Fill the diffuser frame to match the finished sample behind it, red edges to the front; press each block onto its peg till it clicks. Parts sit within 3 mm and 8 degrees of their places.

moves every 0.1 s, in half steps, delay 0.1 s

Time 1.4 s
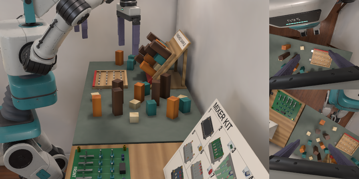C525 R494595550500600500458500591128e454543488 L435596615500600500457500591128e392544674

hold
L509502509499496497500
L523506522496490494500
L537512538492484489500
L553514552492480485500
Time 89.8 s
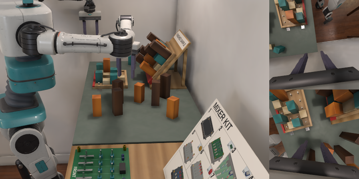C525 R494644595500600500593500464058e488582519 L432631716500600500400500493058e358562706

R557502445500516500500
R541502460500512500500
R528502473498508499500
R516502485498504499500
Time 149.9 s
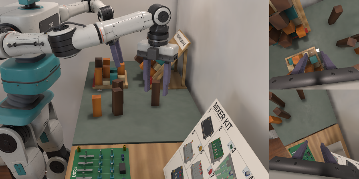C525 R520616492500600500587500452058e449565473 L481638620521598496478501402058e440572693

L498496388504534515500
L498496388504534515500
L497498395507532514500
L498500406506530512500
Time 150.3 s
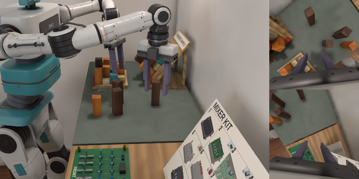C525 R520616492500600500587500452058e449565473 L481637596509600496454500411058e461568672

L499502422505524509500
L499502442504518506500
L500502462501512503500
L501502485
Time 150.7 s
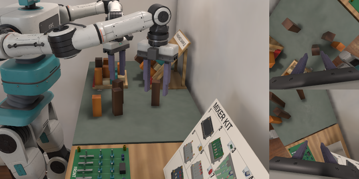C525 R520616492500600500587500452058e449565473 L481637577500600500438500422058e471568651

hold
hold
L499518502
L499536502500502500500
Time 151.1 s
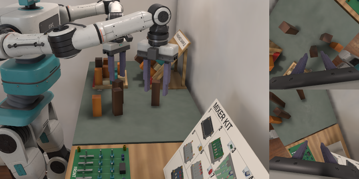C525 R520616493500600500587500452058e449565473 L481637576500600500437500423058e471568651

L501540503
L502534501
L500520500
hold
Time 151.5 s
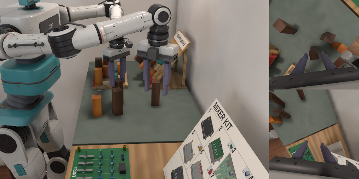C525 R520616492500600500587500452058e449565473 L481646577500600500436500423058e471572651

hold
L500500500
L500500500500500500460
L500500500500500500460
L500500500500500500460
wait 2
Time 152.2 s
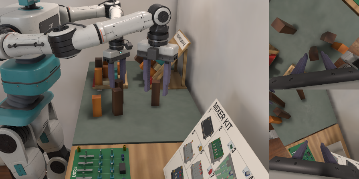C525 R520616492500600500587500452058e449565473 L481646577500600500436500423058e471572651

L500500500500500500460
L500500500500500500490
L500500500500500500490
L501498503500498500490
L501484516500494500500
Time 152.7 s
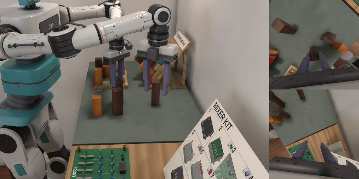C525 R520616492500600500587500452058e449565473 L481646577500600500437500423037e471572651

L502466532500486500500
L502458552500478500500e480470548
L504458571500470500500e471472561
L504458581502466501500
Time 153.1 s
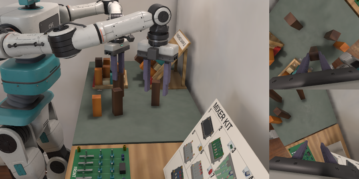C525 R520616492500600500587500452058e449565473 L481638587501600499450500414037e467567662

L504460586502464501500
L504460586500464500500
L503460588500462500500
L503464588502462501500
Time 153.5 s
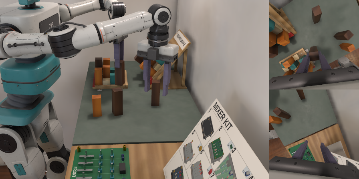C525 R520616492500600500587500452058e449565473 L482629606501600499476499403037e456566678

L504472586502464501500
L503482577502468501500
L504492566502472501500
L503496550502478501500
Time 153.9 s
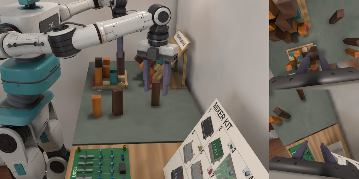C525 R520616492500600500587500452058e449565473 L482625622500600499498499400037e448566686

L502498534500486500500
L500500518501494498500
hold
hold
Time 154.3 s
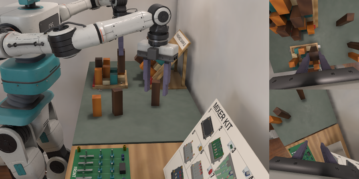C525 R520616492500600500587500452058e449565473 L483625628501600500507500400037e442568691

L501498498
L500500500
L500508500499500502500
L499520502
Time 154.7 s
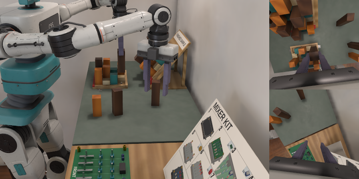C525 R520616492500600500587500452058e449565473 L483625628501600500507500400037e442568691

L499534502
L498546499e496506505
L500554500
L501552498
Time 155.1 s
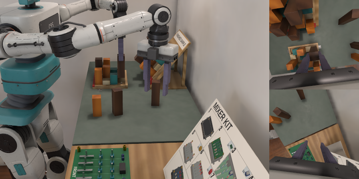C525 R520616492500600500587500452058e449565473 L483635628500600500507500400037e442570691

L500542500
L500530500
L500530500
L500532500
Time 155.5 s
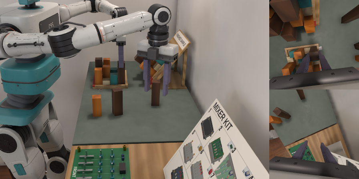C525 R520616492500600500587500452058e449565473 L483643628500600500507500400037e442573692

L500522500
hold
L500510500
L500500500
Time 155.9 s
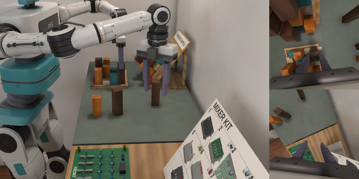C525 R519616492500600500587500452058e449565473 L483643628500600500507500400037e442573692

L500496500
hold
hold
hold
L500498500500500500521
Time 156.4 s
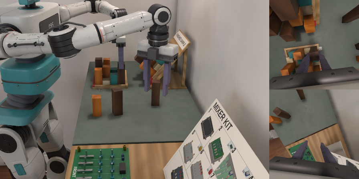C525 R520616492500600500587500452058e449565473 L482643628500600500507500400037e442573692

hold
hold
L500498500
L500496500
